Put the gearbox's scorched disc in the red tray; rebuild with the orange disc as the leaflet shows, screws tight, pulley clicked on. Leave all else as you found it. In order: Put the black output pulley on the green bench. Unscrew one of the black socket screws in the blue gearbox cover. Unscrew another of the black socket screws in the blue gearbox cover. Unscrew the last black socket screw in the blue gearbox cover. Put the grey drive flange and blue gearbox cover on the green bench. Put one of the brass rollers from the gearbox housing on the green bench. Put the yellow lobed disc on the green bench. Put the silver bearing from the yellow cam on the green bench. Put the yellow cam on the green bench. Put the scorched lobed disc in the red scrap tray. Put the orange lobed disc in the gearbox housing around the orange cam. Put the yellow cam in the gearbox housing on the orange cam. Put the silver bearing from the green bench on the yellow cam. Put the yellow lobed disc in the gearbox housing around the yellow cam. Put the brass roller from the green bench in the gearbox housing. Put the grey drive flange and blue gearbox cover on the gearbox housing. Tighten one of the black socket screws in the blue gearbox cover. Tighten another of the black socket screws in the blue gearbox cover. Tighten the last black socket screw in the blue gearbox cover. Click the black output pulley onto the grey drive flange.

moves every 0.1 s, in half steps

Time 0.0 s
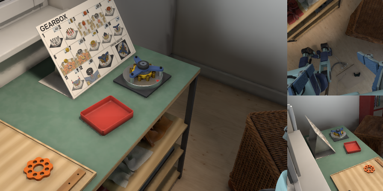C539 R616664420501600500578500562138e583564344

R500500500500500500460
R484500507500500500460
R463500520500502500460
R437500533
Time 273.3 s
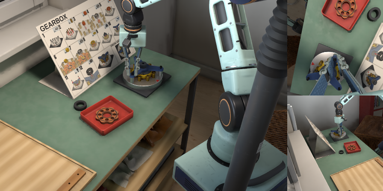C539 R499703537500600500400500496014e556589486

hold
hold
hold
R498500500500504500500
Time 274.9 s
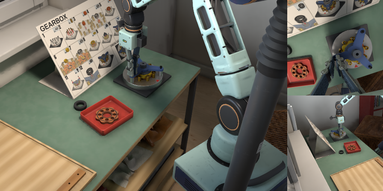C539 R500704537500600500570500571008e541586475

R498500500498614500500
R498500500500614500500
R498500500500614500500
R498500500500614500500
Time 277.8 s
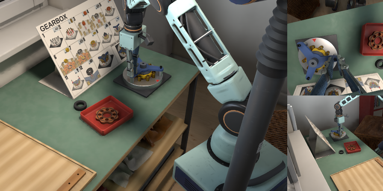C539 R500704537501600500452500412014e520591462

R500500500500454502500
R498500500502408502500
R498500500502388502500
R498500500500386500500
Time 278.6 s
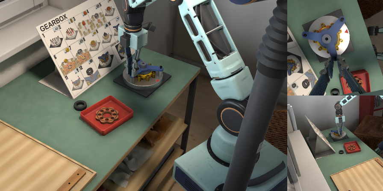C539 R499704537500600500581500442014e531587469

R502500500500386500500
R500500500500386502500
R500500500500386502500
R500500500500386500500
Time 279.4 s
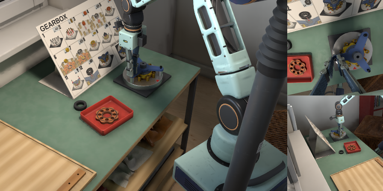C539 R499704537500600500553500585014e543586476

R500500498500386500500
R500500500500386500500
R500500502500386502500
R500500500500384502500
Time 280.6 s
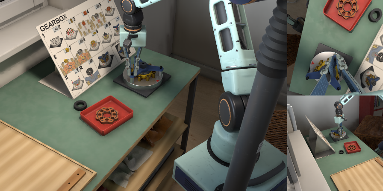C539 R500703537501600500400501495008e556590486

hold
R500502500500506500500
R500502500500544500500
R500502500500590500500
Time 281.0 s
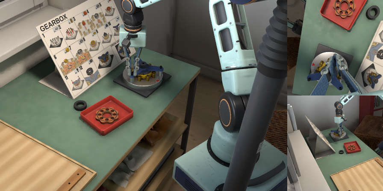C539 R500703537500600500400500509008e555589485

R498502500500610500500
R498502500500614500500
R498502500500616500500
R498502500500616500500
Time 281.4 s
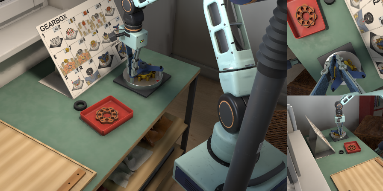C539 R500703537500600500442500581008e550587481

R498502500500614500500
R498502500500612500500
R498502500500614500500
R498500500500616500500
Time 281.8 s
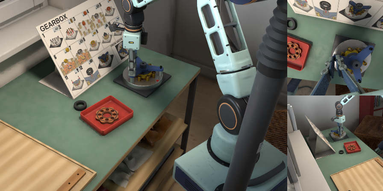C539 R500703537500600500524500597008e544586477

R498500500500616500500
R498502500498614500500
R498502500498616500500
R498502500500614500500
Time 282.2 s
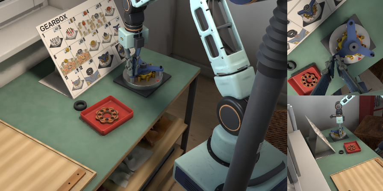C539 R500703537500600499590501543008e538586473

R498502500500614500500
R498502500500614500500
R498502500500614500500
R498502500500614500500
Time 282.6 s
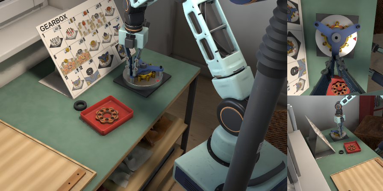C539 R500703537500600500591500459008e533586469

R498502500498616500500
R498502500498616500500
R498502500500614498500
R496502500500614498500
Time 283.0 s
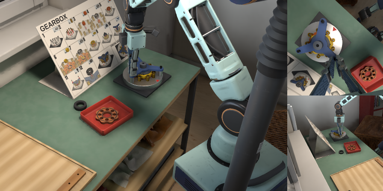C539 R500703537500600500528500404008e526588466

R498502500500616500500
R498502500500610500500
R496502500500572500500
hold
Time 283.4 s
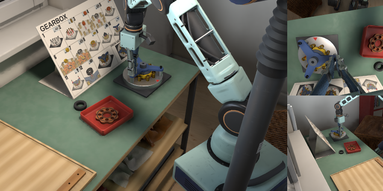C539 R500703537500600500455500411008e521590462

hold
R498502500500500500500
hold
hold
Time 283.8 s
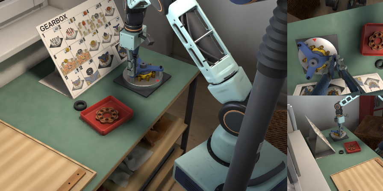C539 R500703537500600500453500412008e521590462

R500500500500500500500
hold
hold
hold
R500500500500498500514
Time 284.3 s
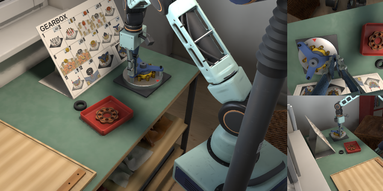C539 R500703537500600500453500412008e521590462

R500500500500500500507
hold
hold
R500500500500498500500
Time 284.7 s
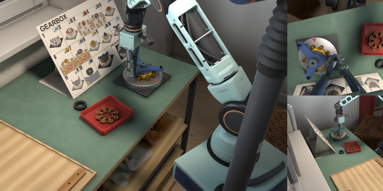C539 R500703537500600500453500412015e521590462

R500502500500462500500
R498502500500416500500
R498500500500392502500
R498498500500386502500
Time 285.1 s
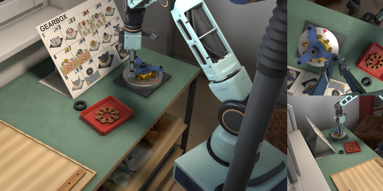C539 R499704537500600500514500401015e525589465

R500500500500384500500
R500500500502386500500
R500500500500386500500
R502498500500386500500
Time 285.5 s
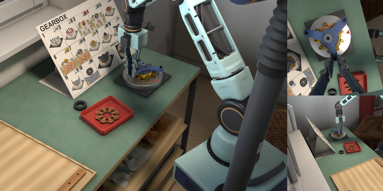C539 R499704537500600500585500448015e531587468

R500500500500386500500
R500500500500386500500
R500500500500386502500
R500500500500386502500
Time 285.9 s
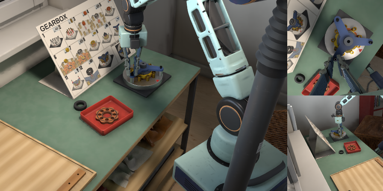C539 R499704537500600500595500531015e537586472

R500500500500384500500
R500500500500386500500
R502500500500386500500
R502500500500386500500
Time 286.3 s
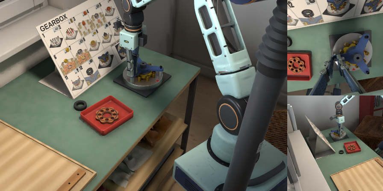C539 R500704537500600500538500593015e543586476

R500500500500386500500
R500500500500384500500
R500500500500386500500
R500500500500386500500
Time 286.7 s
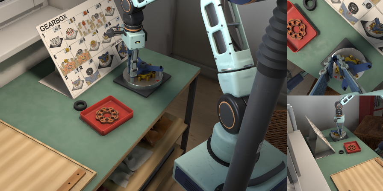C539 R499703537500600500463500593015e548587480

R500500500500386500500
R500500498500386500500
R500500500500384500500
R500502500500386502500
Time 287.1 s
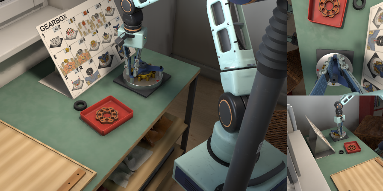C539 R499703537500600500402500521015e554588484

R500502500500422502500
R500500500500466500485
hold
hold
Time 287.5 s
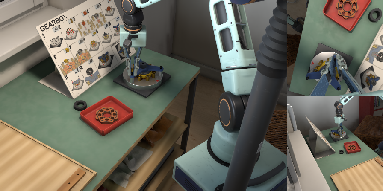C539 R500703537500600500400500495008e556590486

hold
R498500500500502500500
R498500500500536500500
R498500500500582500500
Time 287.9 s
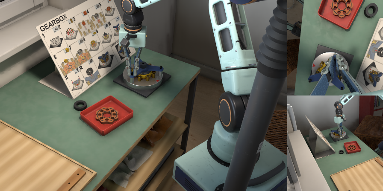C539 R500703537500600500401500515008e556589486

R498500500500608500500
R498500500500614500500
R498500500500616500500
R498500500500616500500
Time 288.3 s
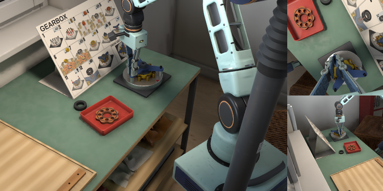C539 R500704537500600500447500585008e550587482

R498500500500616500500
R498500500500616500500
R498500500500616500500
R498500500500616500500
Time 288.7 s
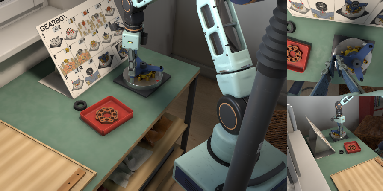C539 R500704537500600500531500595008e544586477

R498500500500616500500
R498500500500614500500
R498500500500616500500
R498500500500616500500
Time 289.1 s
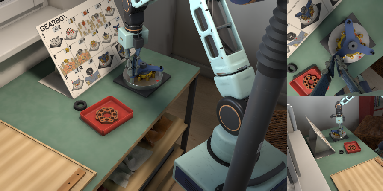C539 R500704537500600500593500538008e539586473

R498500500498616500500
R498500500498616500500
R498500500500614500500
R498500500500616500500
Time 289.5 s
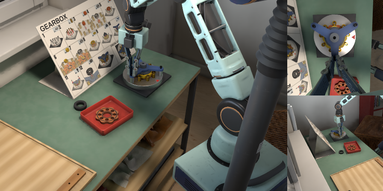C539 R500704537500600500588500453008e533586470

R498500500500614500500
R496500500500614498500
R496500500500614498500
R498500500500614500500
